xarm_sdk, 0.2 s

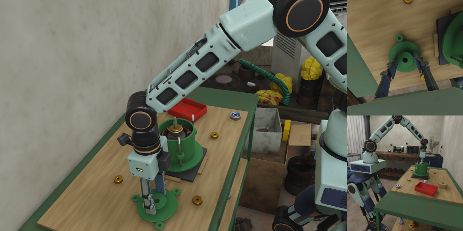R 487 280 52, 0 0 -100, 0 -100 0, 53. Base. Camera 203 735 683, 35 -75 -57, -92 -37 -7
arm.set_servo_cartesian([486.7, 280.4, 51.7, 179.7, 0.0, 0.2])
arm.set_gripper_position(327)
base.move(0.0, 0.0, 0.0)

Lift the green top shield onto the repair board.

arm.set_servo_cartesian([486.7, 280.4, 43.7, 179.8, -0.1, 0.0])
arm.set_gripper_position(245)
base.move(0.0, 0.3, 0.0)
